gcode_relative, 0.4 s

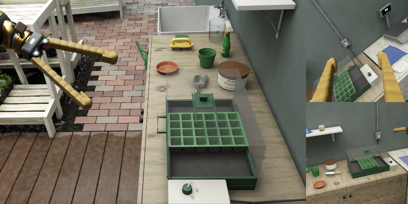R 477 246 527, 88 -20 -42, -36 -86 -35, 136. Camera 654 -444 983, -4 79 -61, 100 2 -4

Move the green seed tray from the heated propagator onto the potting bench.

G91 G1 X37.7 Y24.3 Z-73.6 A11.0 B7.1 C-3.2 S80.3
